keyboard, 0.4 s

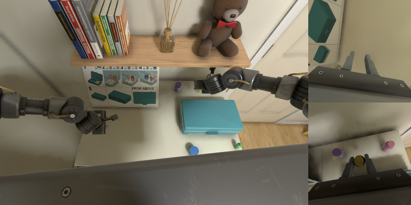R 264 682 504, -1 82 57, 100 0 2, 30. L -259 733 295, 0 93 37, 3 37 -93, 32. Base. Head -6 60. Camera 1619, 0 87 50, 100 0 0

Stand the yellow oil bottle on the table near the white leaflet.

R> a67 r24 s50 k1 q10 x6
